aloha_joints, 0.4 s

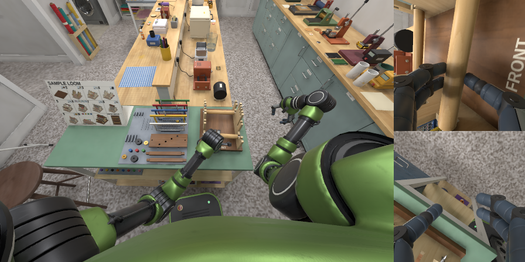R joints 49 22 109 43 -106 120, 477 -555 175, 14 -11 -98, -86 -50 -6, 46, tips 0 -32 146, 12 31 147, -12 31 147. L joints -52 11 102 2 -99 33, 463 -201 75, 69 -36 -62, -63 10 -77, 21, tips 0 13 142, 12 -24 147, -12 -25 147. Torso joints 648. Base. Camera 101 -14 779, 51 -9 -85, -17 -99 0
[-0.909, 0.197, 1.778, 0.031, -1.730, 0.580, 0.16, 0.000, 0.013, 0.142, 0.012, -0.024, 0.147, -0.012, -0.025, 0.147, 0.847, 0.382, 1.905, 0.744, -1.846, 2.088, 0.37, 0.000, -0.032, 0.146, 0.012, 0.031, 0.147, -0.012, 0.031, 0.147, 0.648, 0.000, 0.000, 0.000]

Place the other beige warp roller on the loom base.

[-0.905, 0.187, 1.776, 0.043, -1.708, 0.581, 0.04, 0.000, -0.011, 0.129, 0.012, 0.004, 0.136, -0.012, 0.003, 0.136, 0.847, 0.382, 1.906, 0.744, -1.847, 2.088, 0.37, 0.000, -0.032, 0.146, 0.012, 0.031, 0.147, -0.012, 0.031, 0.147, 0.648, 0.000, 0.000, 0.000]
